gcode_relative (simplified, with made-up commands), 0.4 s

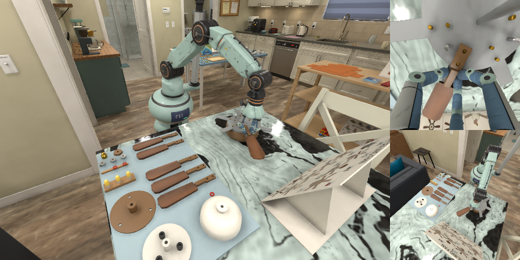R 583 108 84, 1 0 -100, 60 80 1, 14, tips 0 -22 146, 11 7 143, -3 8 145. Base. Camera 1032 -483 574, -70 43 -57, 53 85 0

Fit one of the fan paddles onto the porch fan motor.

G91 G1 X0.0 Y2.2 Z2.5 A0.0 B0.0 C1.3 S34.0
M100 (thumb) 0.0 -0.6 1.2
M100 (index) 8.0 4.0 4.0
M100 (middle) -17.8 4.2 2.1
